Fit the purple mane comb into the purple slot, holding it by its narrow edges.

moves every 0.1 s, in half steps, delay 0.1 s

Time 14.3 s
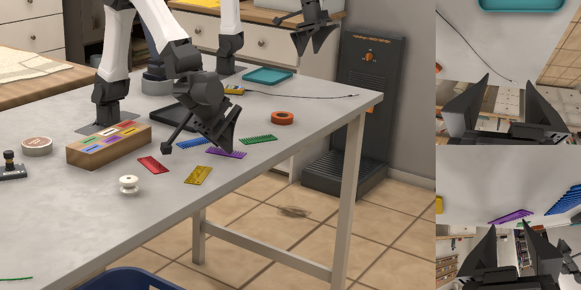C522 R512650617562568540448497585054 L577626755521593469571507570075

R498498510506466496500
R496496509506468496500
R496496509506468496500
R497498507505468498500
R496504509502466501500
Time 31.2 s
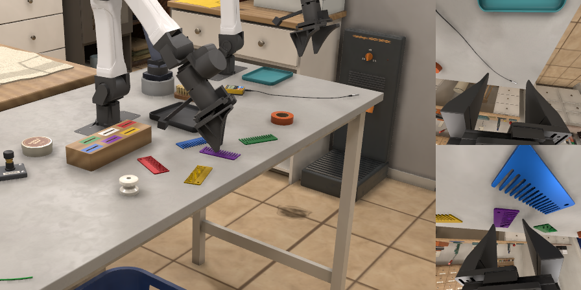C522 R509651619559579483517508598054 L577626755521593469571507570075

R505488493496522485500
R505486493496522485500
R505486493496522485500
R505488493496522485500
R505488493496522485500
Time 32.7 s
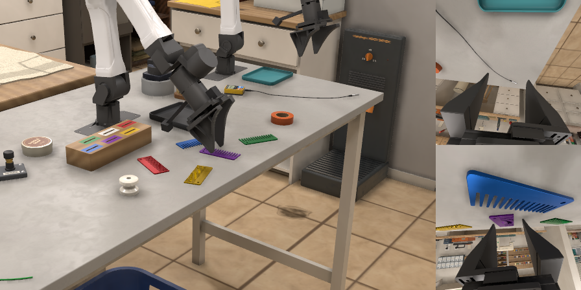C522 R508652619562572469542503591054 L577626755521593469571507570075

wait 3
R500512496500494500500
R502502494502482501500
R502500494502474501500
R503500497502468501500
R503500499501468503500
R505500504501468503500
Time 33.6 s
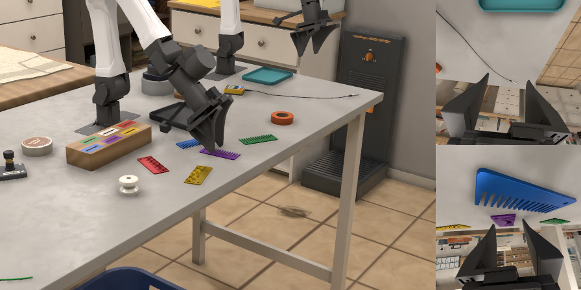C522 R508652618565572474536502593054 L577626755521593469571507570075

R504500506502466501500
R504498506504466502500
R505498504504464502500
R505496504504462502500
R507496505504460500500
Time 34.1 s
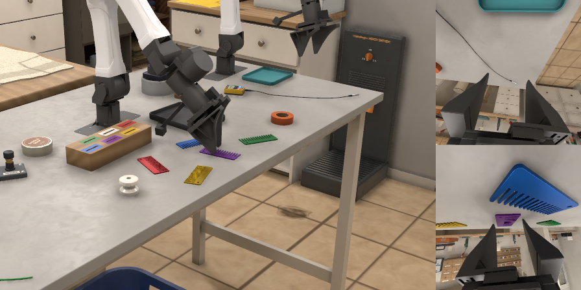C522 R508651617567572484521502598054 L577626755521593469571507570075

R505496509504458500500
R503498508504458500500
R502498510503458499500
R503498508503460497500
R503498508503460497500
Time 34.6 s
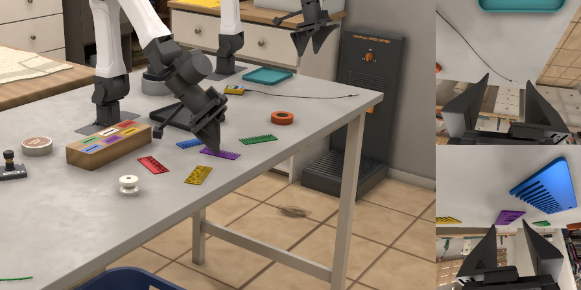C522 R508651617570572497502502600054 L577626755521593469571507570075

R505496509505460498500
R506496507505460498500
R506496507505460498500
R503498508503460497500
R501500509505462498500
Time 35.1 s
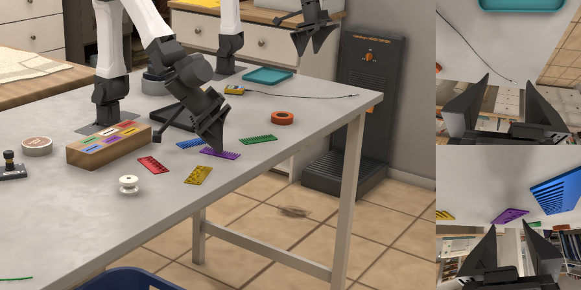C522 R509650617570571510483502599054 L577626755521593469571507570075

R500500511505462498500
R501498509505462498500
R501498507505462498500
R501498507503464497500
R499498508505464498500
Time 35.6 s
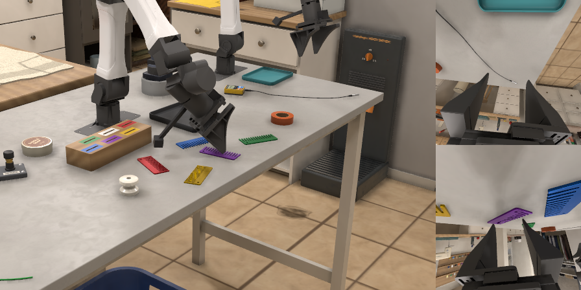C522 R509650617567571523465502594054 L577626755521593469571507570075

R498498510506466496500
R499498508506466496500
R499498508506466496500
R499498508506466496500
R501498509505466498500
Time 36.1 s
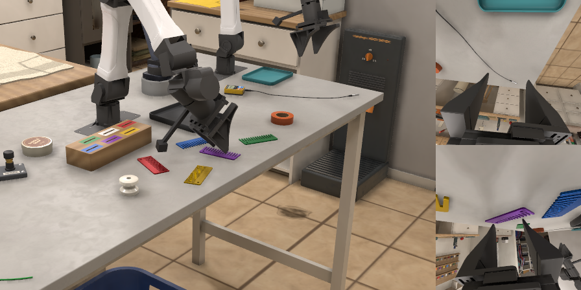C522 R510650617563570534451502587054 L577626755521593469571507570075

R499498508505466498500
R498498510505466498500
R498498510506468496500
R498498510506468496500
R497500507505468498500
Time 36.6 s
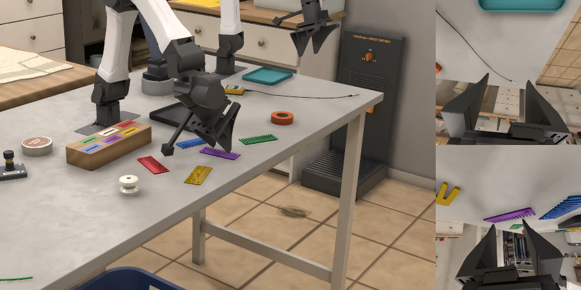C522 R510649617555570545435502576054 L577626755521593469571507570075

R493504501504468502500
R488506497500468504500
R488506503499466506500
R490506509499464506500
R491506511499464506500
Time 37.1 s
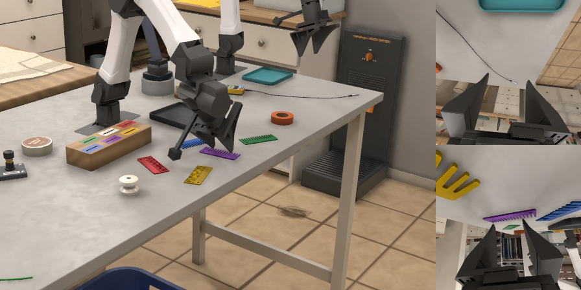C522 R510649616547570554423502564054 L577626755521593469571507570075

R492508509500464504500
R490508509500464504500
R490508509500464504500
R491508507499468506500
R491506507498472510500
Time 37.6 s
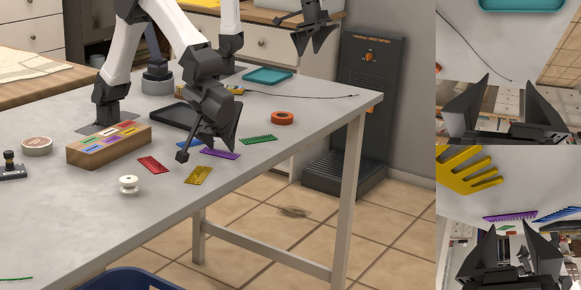C522 R510650617538570561414503551054 L577626755521593469571507570075

R492506508495478511500
R493508506494480513500
R492508503494482515500
R494510499491482516500
R494510499491484516500
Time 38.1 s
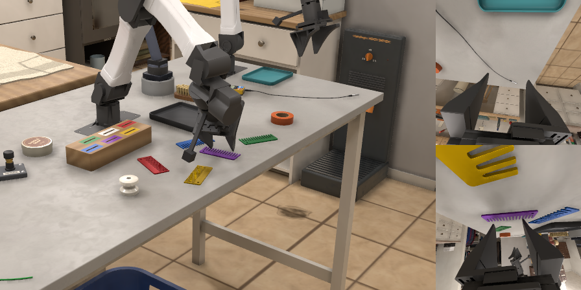C522 R510649617529573562409501542054 L577626755521593469571507570075

R494510499491484516500
R492508499493484517500
R493510497493484517500
R492510499493484517500
R491510501493484517500
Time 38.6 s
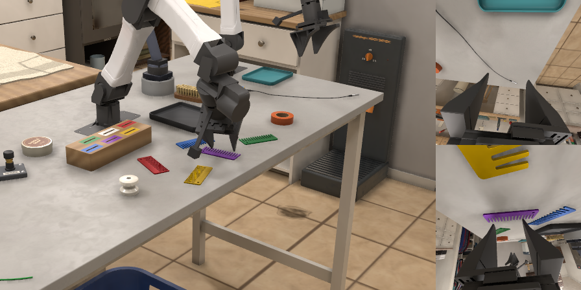C522 R511649617521577560407498536054 L577626755521593469571507570075

R493510501493484517500
R494510499493484517500
R494508498493484517500
R494508499493484517500
hold
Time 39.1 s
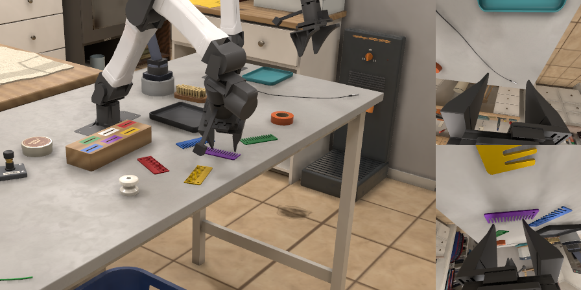C522 R511649617513581557405494530054 L577626755521593469571507570075

hold
hold
hold
R494508498498492510500
R494510498497488512500
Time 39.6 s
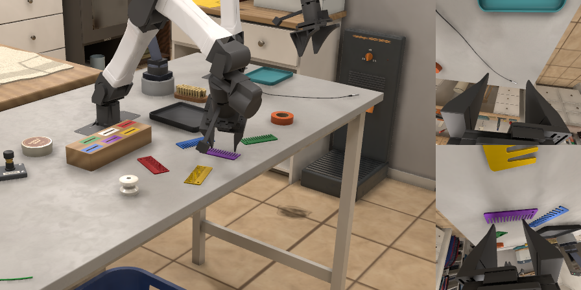C522 R511649617509582556404491528054 L577626755521593469571507570075

R496508498496486515500
R496508500495484517500
R495508502495484517500
R494508499495484517500
R492508499495484517500
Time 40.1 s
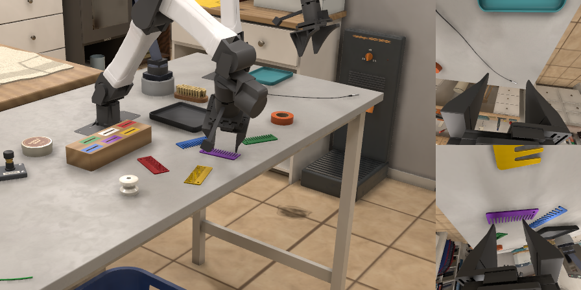C522 R511649617502584554404487523054 L577626755521593469571507570075

R492508499493484517500
R492508499492484514500
R491508501492484514500
R494508499490484513500
R494508498490484513500
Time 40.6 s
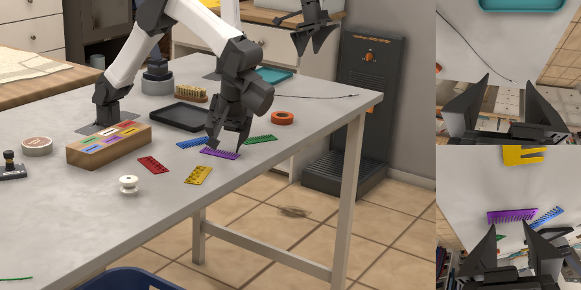C522 R511650617495586551403483518054 L577626755521593469571507570075

R497508497491484511500
R497508497491484511500
R495508496491484511500
R495508496491484511500
R494508498491484511500
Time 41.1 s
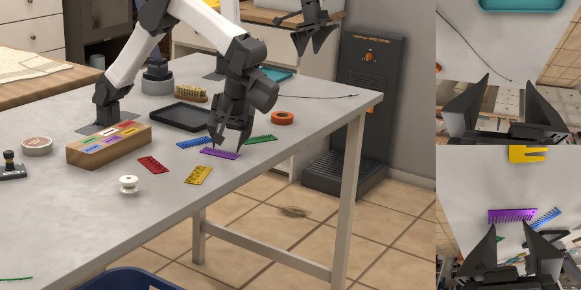C522 R511650617489588545403481513054 L577626755521593469571507570075

R497508497491484511500
R495508496491484511500
R496508494489484510500
R496508494488484512500
R496508494488484512500
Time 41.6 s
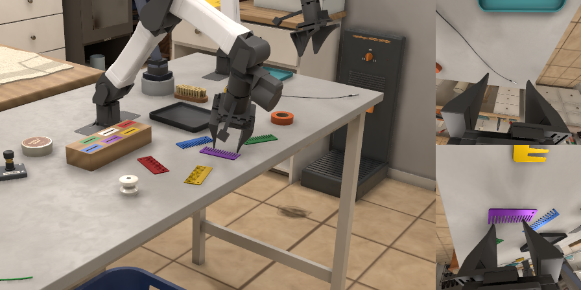C522 R511650617484590540403478509054 L577626755521593469571507570075

R498508495488484512500
R498508495491484511500
R497508497491484511500
R497510497491484511500
R497510497491484511500
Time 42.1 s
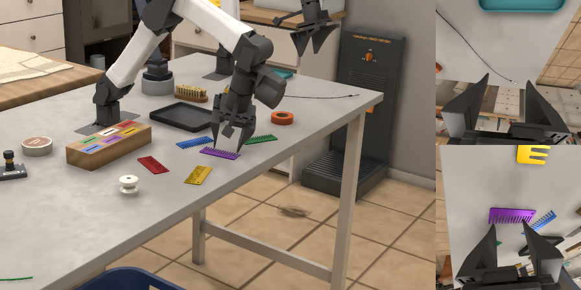C522 R511650616478592533403476504054 L577626755521593469571507570075

R499510497490484513500
R499512497490484513500
R499512497490484513500
R499512497490484513500
R499512497491484511500
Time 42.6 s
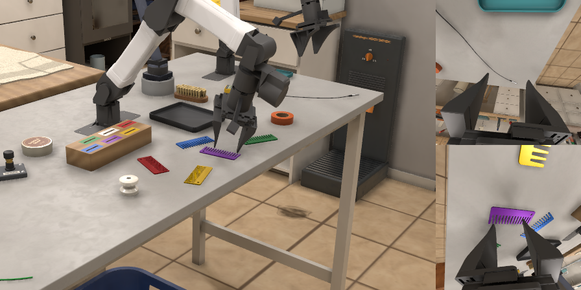C522 R511649616473593526404472499054 L577626755521593469571507570075

R499514497491484511500
R498516499492484514500
R488522503493484517500
R479526508495484522500
R476528509495484522500
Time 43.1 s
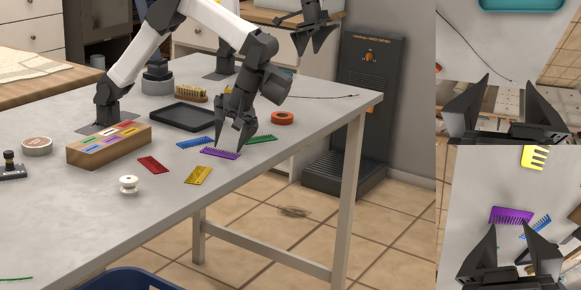C522 R511649616468593519405468495054 L577626755521593469571507570075

R476528509495484522500
R476528509495484522500
R479528508495484522500
R479530508495484522500
R479530508495484522500
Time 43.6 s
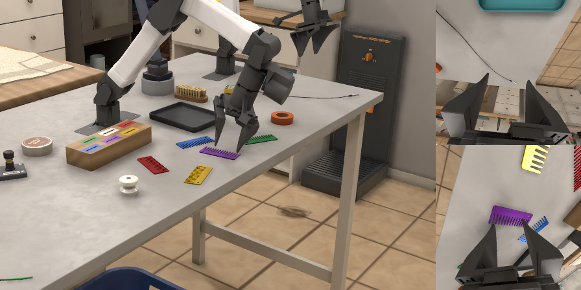C522 R511649616463592511407464491054 L577626755521593469571507570075

R481530509495484522500
R483532508495484522500
R495530502495486517500
R505528498496488514500
R508536497
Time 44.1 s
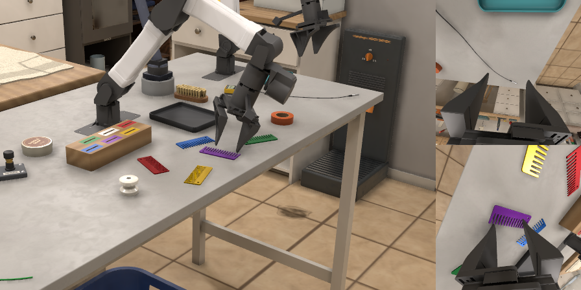C522 R511649615459591502410459487054 L577626755521593469571507570075

R508542497502494512500
R508544497
hold
hold
hold
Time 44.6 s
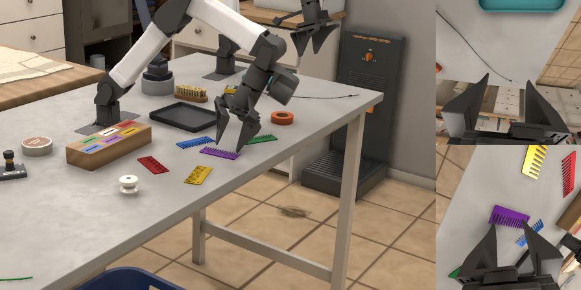C522 R512649615455589500411456485054 L577626755521593469571507570075

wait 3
R504524500501508494500
R503506499499520482500
R510494498498526475500
R519486495497532471500
R522484494499534471500
R519484495500532476500
R506490501501532478500
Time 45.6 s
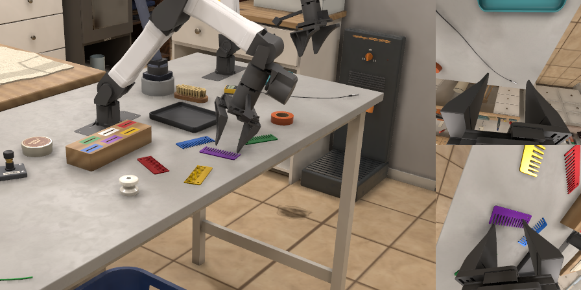C522 R512649615461592505408462495054 L577626755521593469571507570075

R495494507502534481500
R492496508502536481500
R492494508502538481500
R497494507502538479500
R501492507501538478500
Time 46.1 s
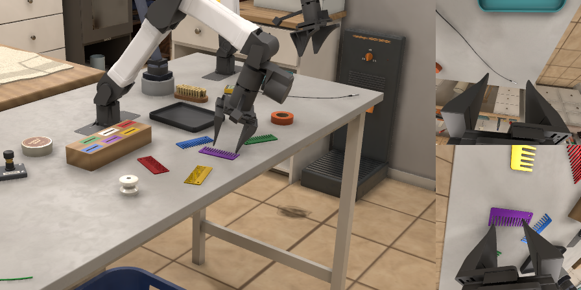C522 R510649615467594510406466508054 L577626755521593469571507570075

R502492505501536478500
R505490504501536478500
R506490502501536477500
R507490503500536476500
R507488503500536476500
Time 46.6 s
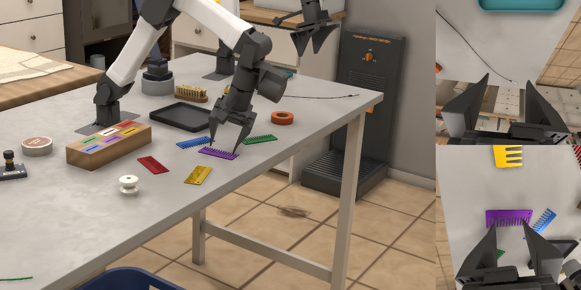C522 R509650616477596516407473526054 L577626755521593469571507570075

R507488503500536476500
R510488502500534476500
R508488501500534476500
R510488502499534478500
R510488502499534478500
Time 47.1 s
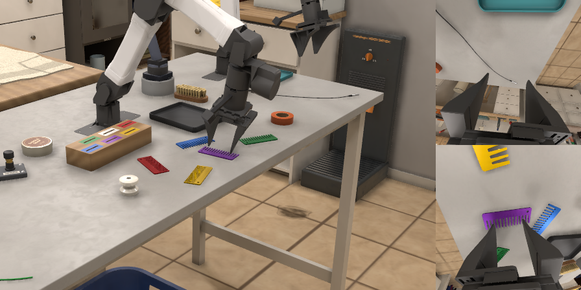C522 R508650616487597519411481541054 L577626755521593469571507570075

R510488502499534478500
R509488499501534477500
R509488499501534477500
R509488499501532477500
R511490500501532478500
